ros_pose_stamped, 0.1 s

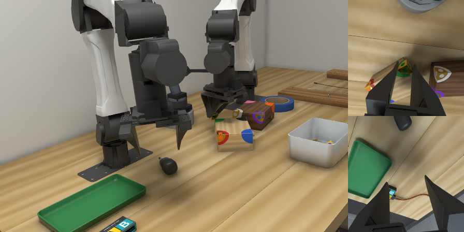R 268 -342 115, 8 -1 -100, 67 74 5, 75. L 145 -6 67, -1 1 -100, 7 100 1, 31. Camera 757 -789 407, -66 67 -33, 73 68 -7
right_pose: {position: {x: 0.2677, y: -0.3418, z: 0.1147}, orientation: {x: 0.359, y: 0.932, z: 0.012, w: 0.041}}
right_gripper: {position: 0.0750}
left_pose: {position: {x: 0.1446, y: -0.0061, z: 0.0668}, orientation: {x: -0.036, y: -0.999, z: -0.004, w: 0.007}}
left_gripper: {position: 0.0305}

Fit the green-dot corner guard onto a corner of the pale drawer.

right_pose: {position: {x: 0.2678, y: -0.3418, z: 0.1150}, orientation: {x: 0.358, y: 0.933, z: 0.012, w: 0.042}}
left_pose: {position: {x: 0.1515, y: -0.0079, z: 0.0583}, orientation: {x: -0.032, y: -0.999, z: -0.006, w: 0.009}}
left_gripper: {position: 0.0296}
